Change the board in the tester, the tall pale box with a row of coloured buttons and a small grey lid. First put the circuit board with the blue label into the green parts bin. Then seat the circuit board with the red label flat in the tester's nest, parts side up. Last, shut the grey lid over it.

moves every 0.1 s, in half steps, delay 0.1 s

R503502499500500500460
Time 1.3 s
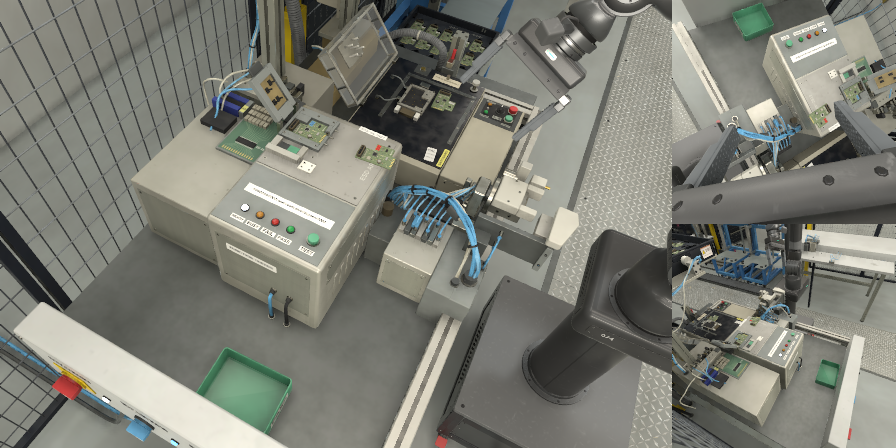C554 R567627400445583490432462562110e694574362

R499506502501496498460
R493510508503490495460
R482520515507482492500
R472530525511472488460
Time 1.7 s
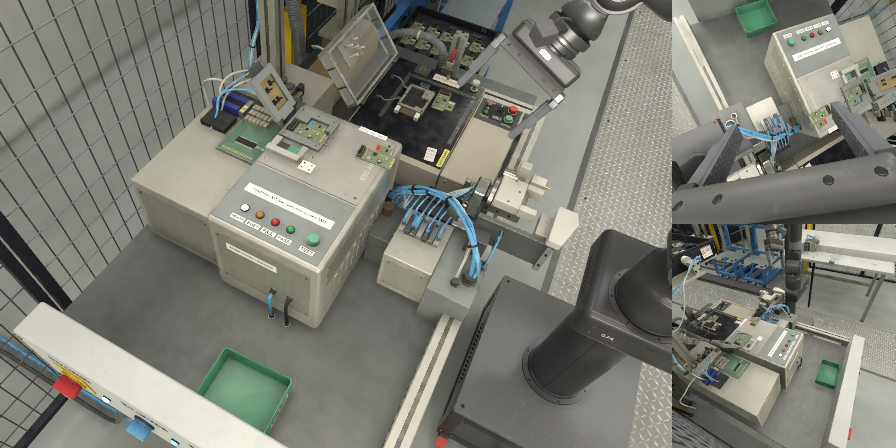C554 R565629402449585488426463556094e689573364

R463540532516464484460
R459542536519460483460
R457544540521458484466
R454544540522458485500
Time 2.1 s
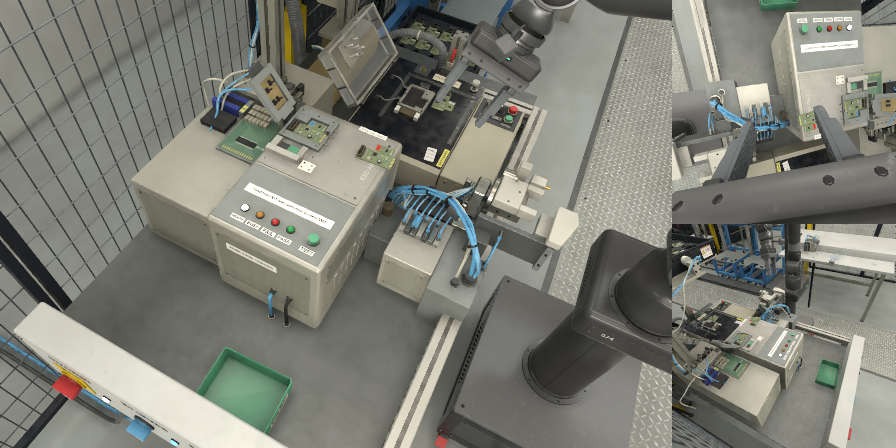C554 R555638410463592487409468527058e670573372

R453546542523458488500
R452546544525458489500
R453546547527458490500
R451544546527458493500
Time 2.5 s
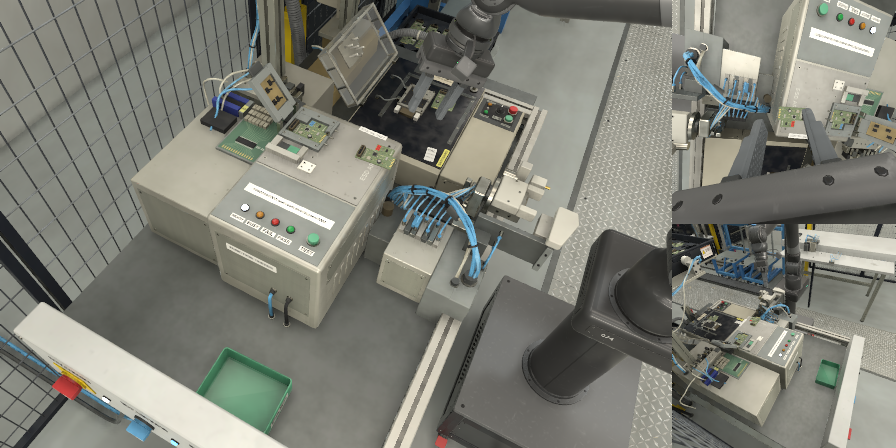C554 R544648420475597495404475491042e652577378

R448544546528458495500
R448546546529458498500
R444548549528460500500
R441550551530460501500e429538535
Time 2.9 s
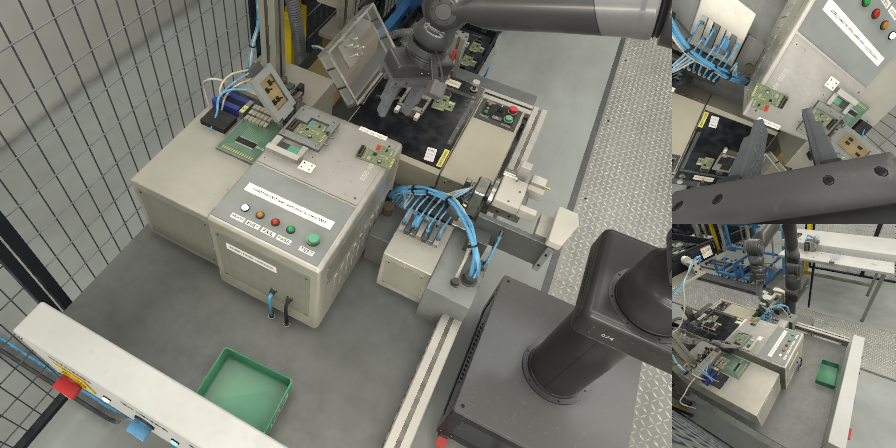C554 R532658430477597508412483457042e638582383

R438552552530460504500
R435554553530460508500
R430558554528458511500
R426560557527460513500
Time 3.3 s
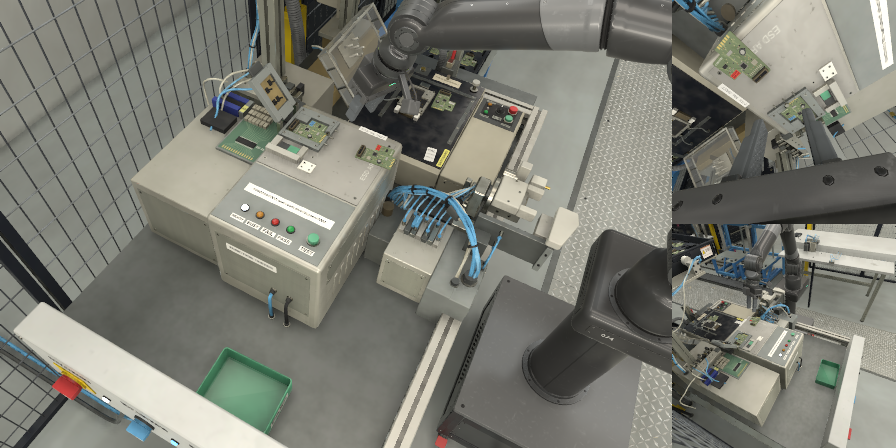C554 R517669442469593520430492429042e627589389

R430558554524464514500
R434554547522468515500
R448544539518476513500
R463530525510484510500
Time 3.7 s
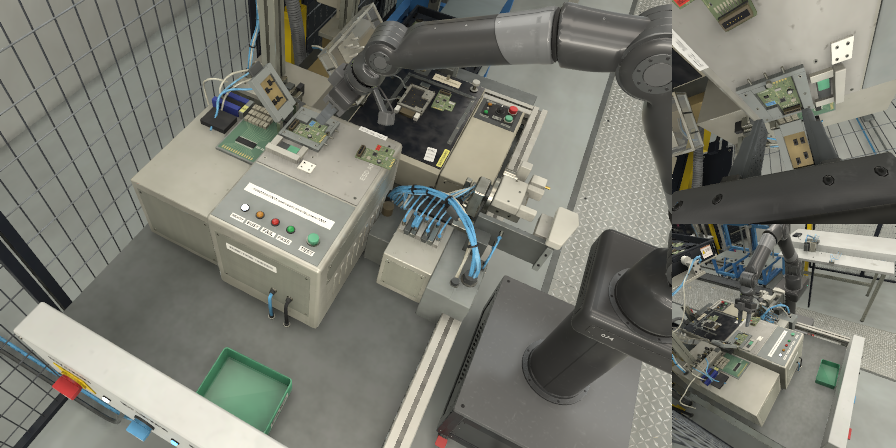C554 R502681453456586526450500414042e618598396

R481514512505490507500
R497506505
R501500498
hold
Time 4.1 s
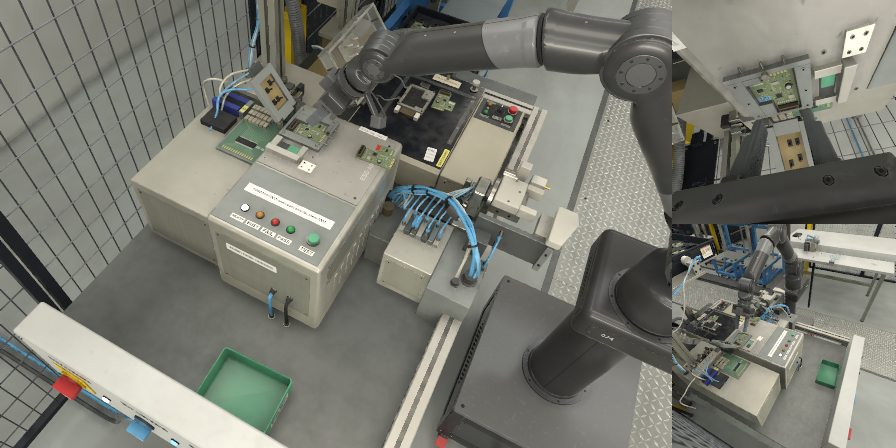C554 R500683454452584525453500412042e617599399

hold
hold
hold
R505500499
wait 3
R493504505
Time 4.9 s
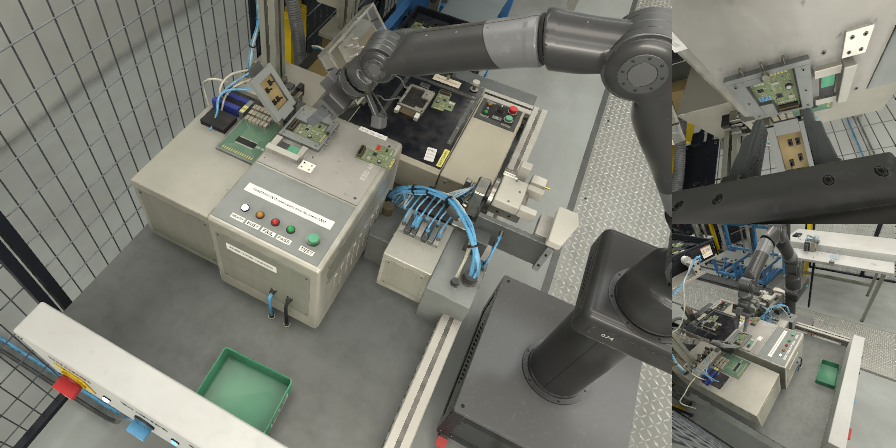C554 R500683454452584525453500412042e618599399

R480506514500502500500
R463510529500504500500
R449516537500506500500
R448526539500506500500
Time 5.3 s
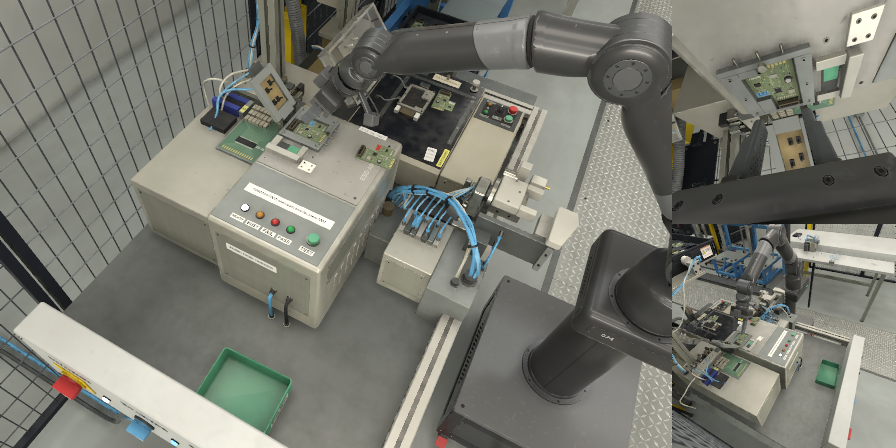C554 R494685459453584526452500413042e610607402

R454532531502504501500
R473532519
R490526506
hold
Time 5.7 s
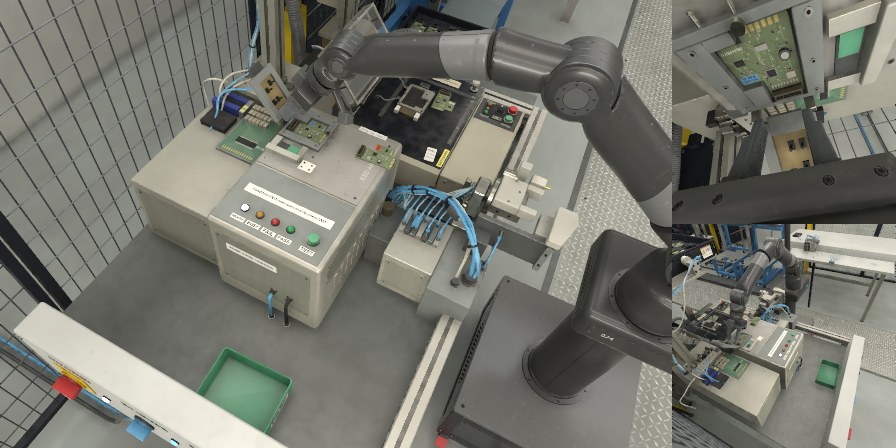C554 R485691465453584528449500414042e603616405

R501504498
hold
R501504498500500500486
hold
hold
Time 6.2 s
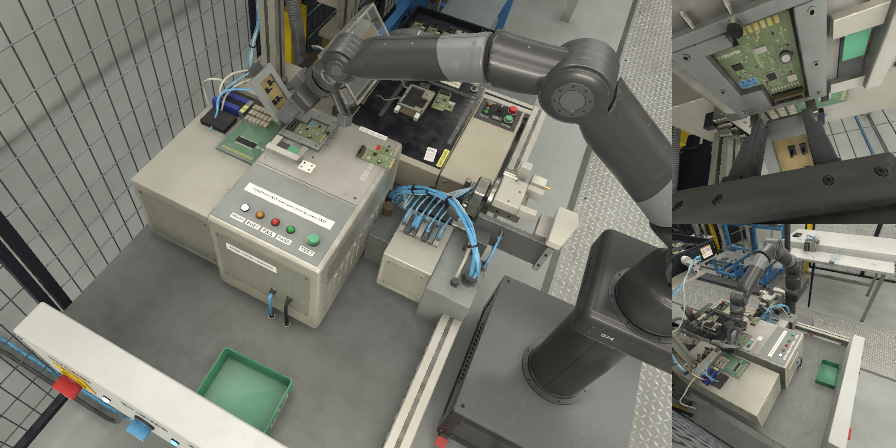C554 R485692465453584527450500414042e603616405

hold
hold
hold
hold
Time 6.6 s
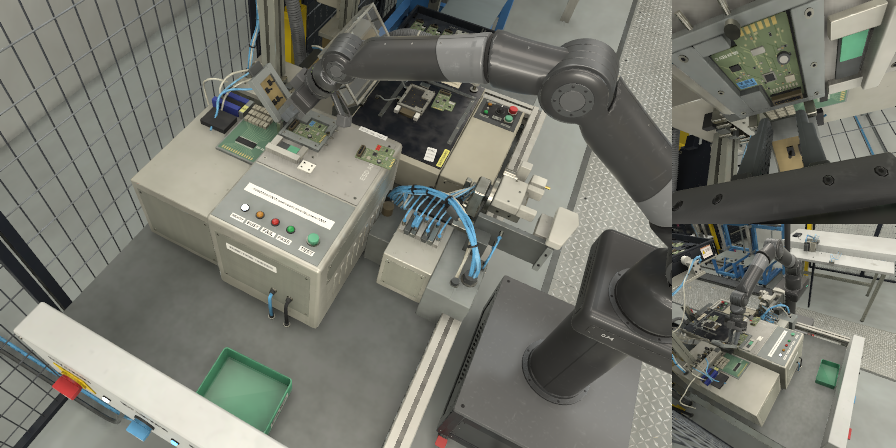C554 R485692464453584527450500414028e603616405

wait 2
R506500494500500500514
R509500489500498500500
R508498482500496500500
R509500480500496500500
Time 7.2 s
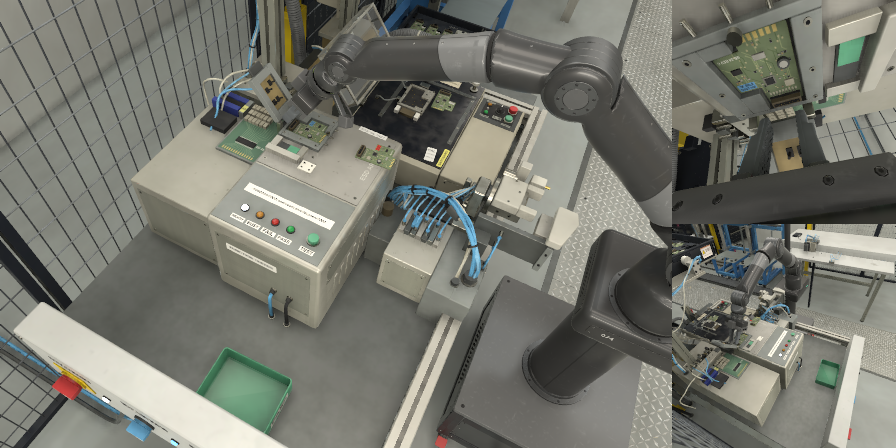C554 R486692463453584526451500413032e604614405

R507506483500496500500
R505510491
R502516497500498500500
R498514499
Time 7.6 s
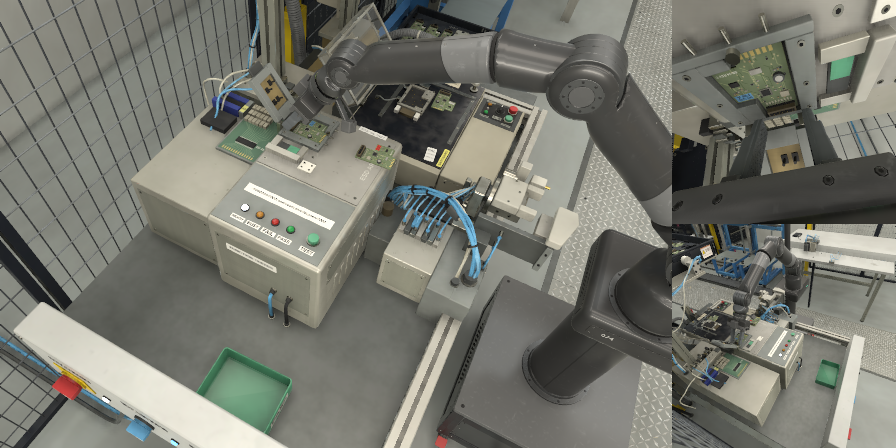C554 R486694460452584525453500412042e605614404

R500510500
hold
hold
R503502499500500500485
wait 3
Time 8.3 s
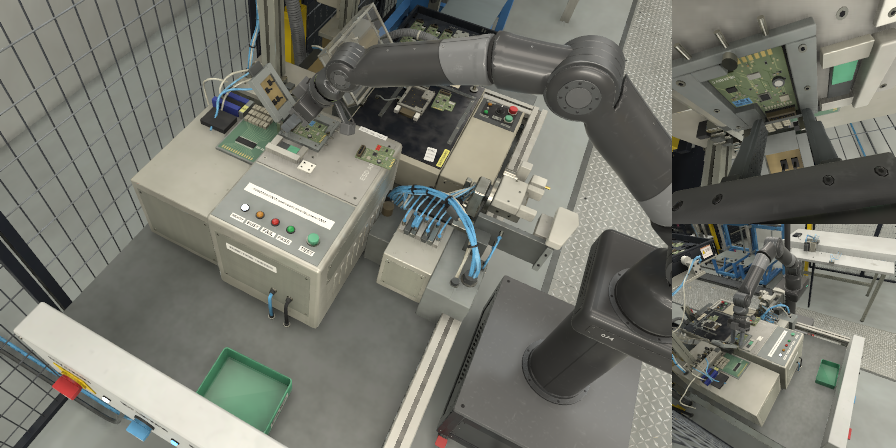C554 R486695461452584525453500412042e604614404

hold
hold
hold
hold
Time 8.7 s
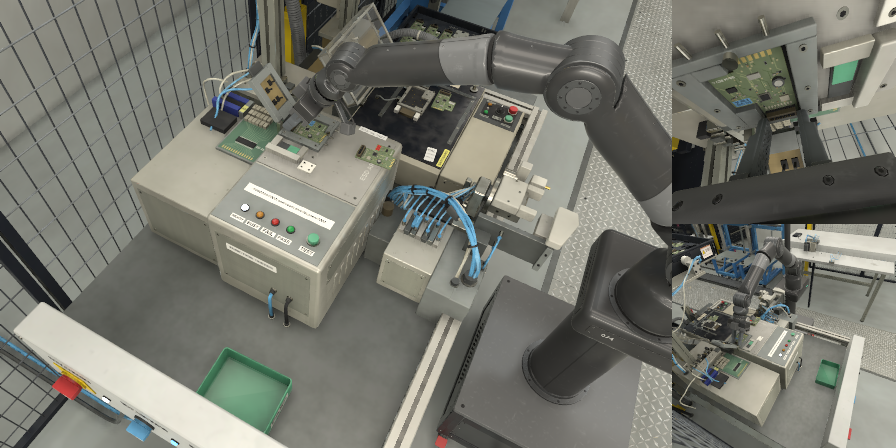C554 R486695461452584525453500412031e604614405

R504488498e491518511
R503472495e493512508
R501454475e495500493
R499450446e494492474
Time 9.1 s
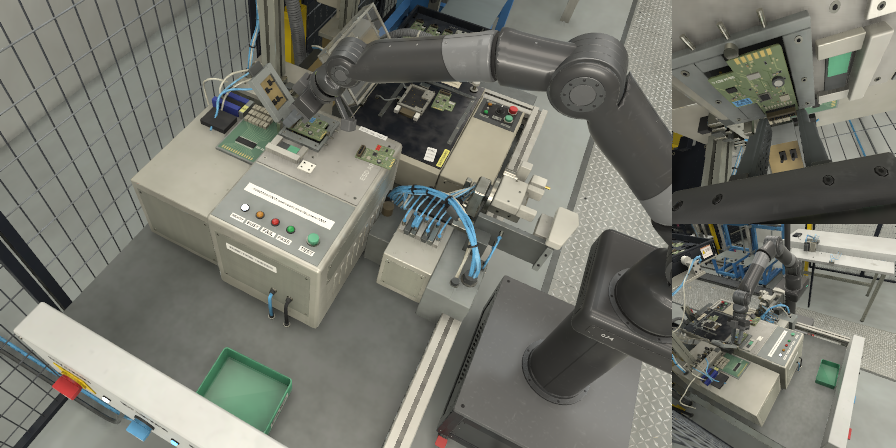C554 R486689459452584525453500412031e606612404

R497464417e492488458
R494484398e489488447
R495494389e486492444
R496496387e488494445
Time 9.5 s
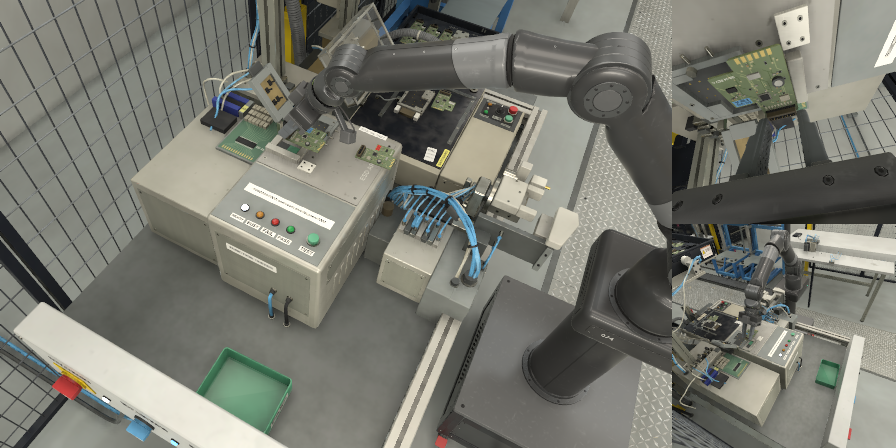C554 R485684438452584525453500412031e607605391

R495496389e487498446
R495500389e484502447
R496500387e484506447
R493500388e484508447
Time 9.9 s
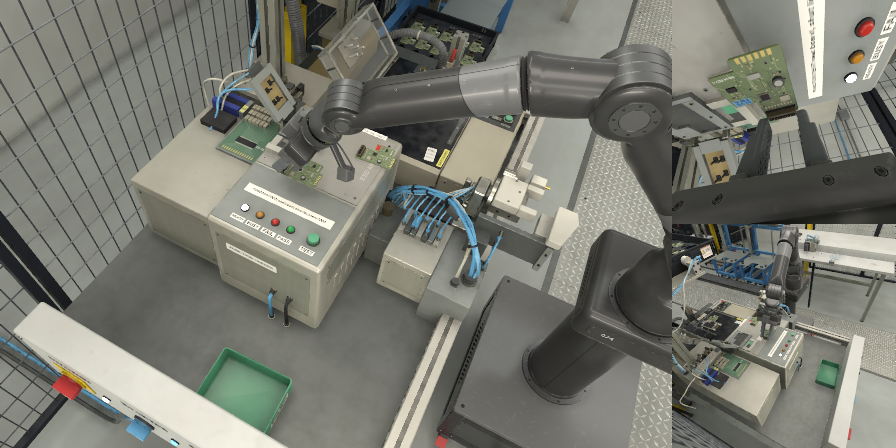C554 R483684414452584525453500412031e608602378

R493500388e481512448
R495500389e483514449
R496500387e483516449
R495500389e482518451
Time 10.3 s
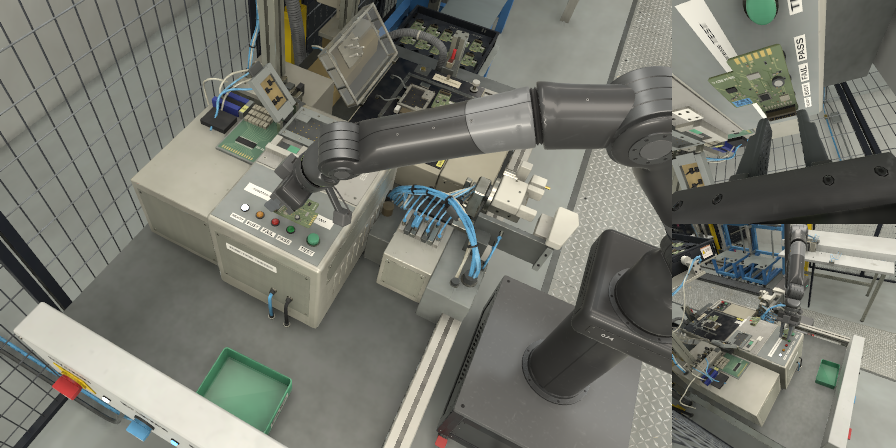C554 R482683390452584525453499412031e608601365

R493502388e479522451
R495504389502500501500e479526451
R495510389
R495518389
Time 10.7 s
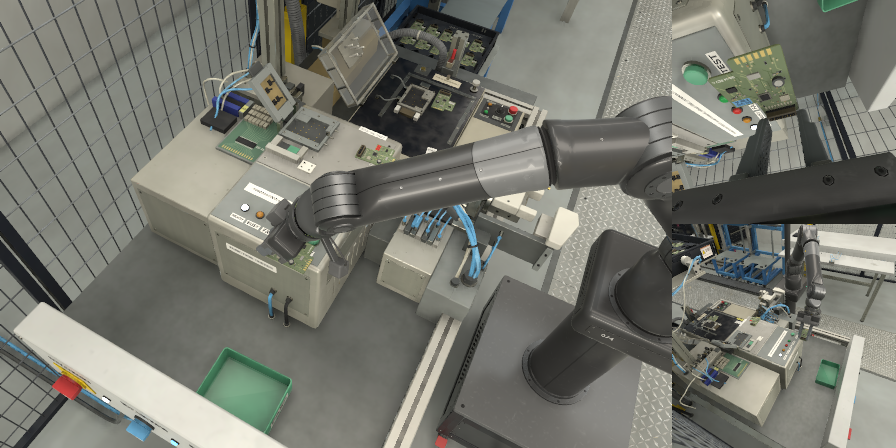C554 R480684365452584525453500411031e607603353

R494528393
R495538396
R496556403
R497568413
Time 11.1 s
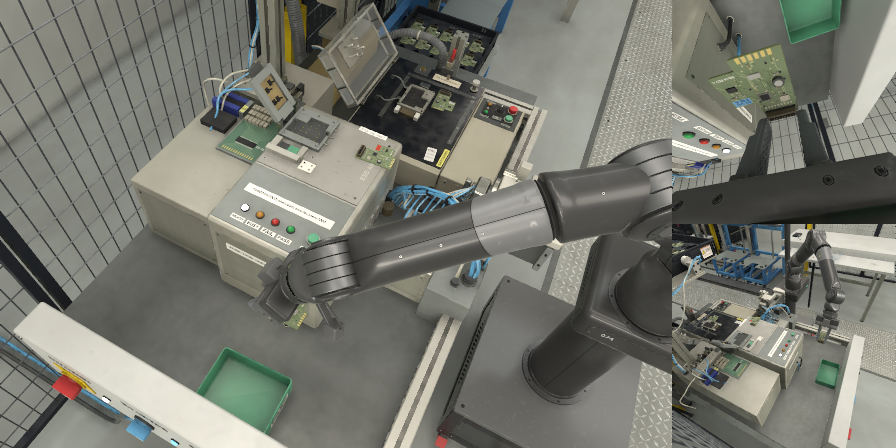C554 R479693343452584525453500412031e604610340

R497580425
R496590438
R499600453
R501604466
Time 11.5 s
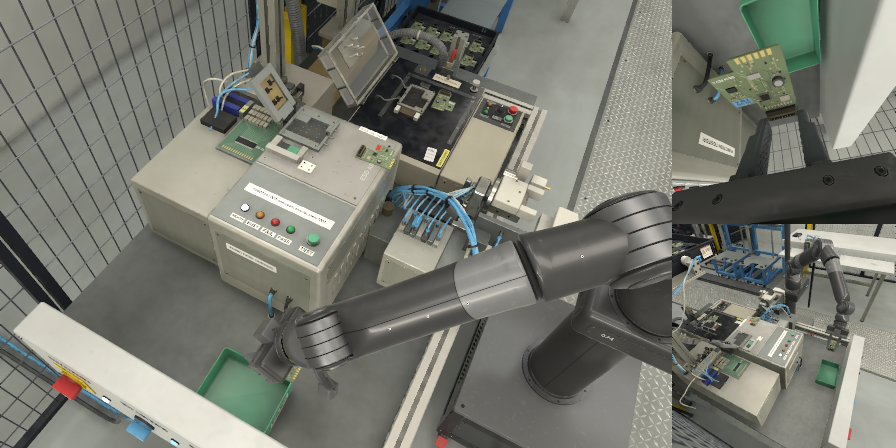C554 R478712329452584525453500412031e599621331

R501600475
R501590487e465562494
R501568494
R503544499
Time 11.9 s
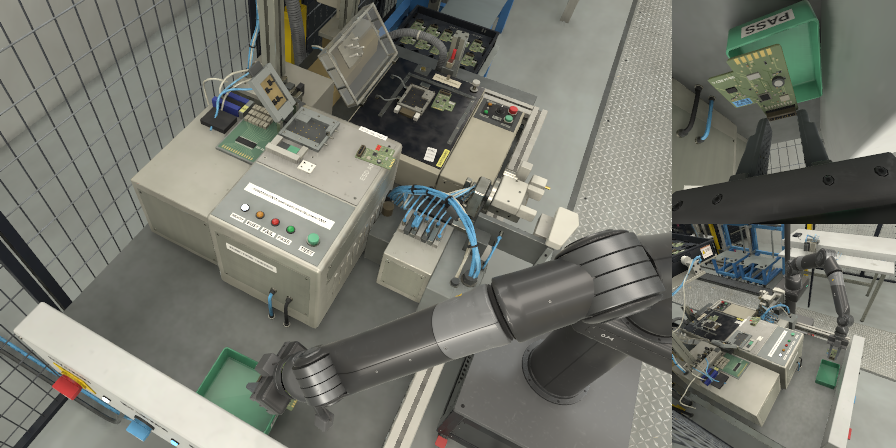C554 R477731326452584525453500412031e594631326

R503522499
hold
hold
hold
R494506503
